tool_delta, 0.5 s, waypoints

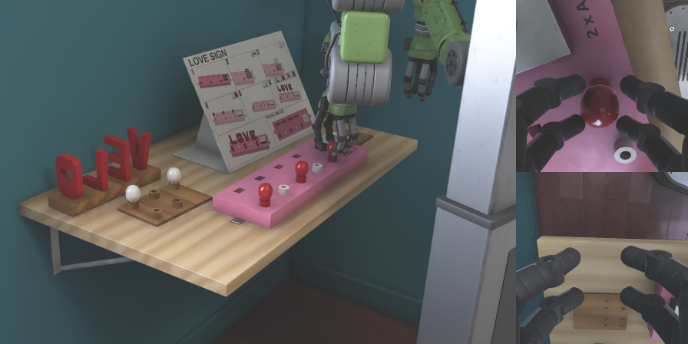R 438 558 1843, 0 100 0, -49 0 -87, 30, tips 18 -23 146, 18 23 147, -18 23 146, -18 -23 147. L 211 661 1692, 0 100 0, 58 0 -82, 26, tips 19 21 146, 18 -21 146, -18 -21 147, -18 20 146. Base. Camera 732, 2 40 92, 100 -4 0

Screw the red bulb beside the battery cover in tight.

R500500500500500500499i500500500m500501500r500500500 L499499500499500456501t500500501i500499500m500501500r500500501 B500499500
